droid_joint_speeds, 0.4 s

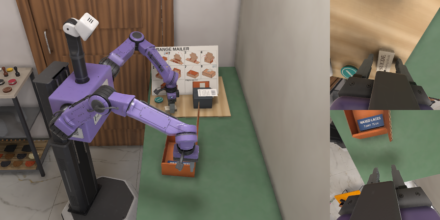R joints 135 3 -6 63 37 -89 -81, 614 -271 1007, -3 16 -99, 99 13 -1, 37. L joints 144 77 21 125 -66 -84 88, 393 340 829, 0 0 -100, 38 -93 0, 65. Torso joints 688. Base. Camera 804 -1181 2000, -23 77 -60, 96 26 -3

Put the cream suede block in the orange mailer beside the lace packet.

[0.00, 0.00, 0.00, 0.00, 0.00, 0.00, 0.00, 0.61, -0.01, -0.01, 0.00, -0.01, -0.01, 0.02, -0.01, 0.31, 0.000, 0.000, 0.000, 0.000]
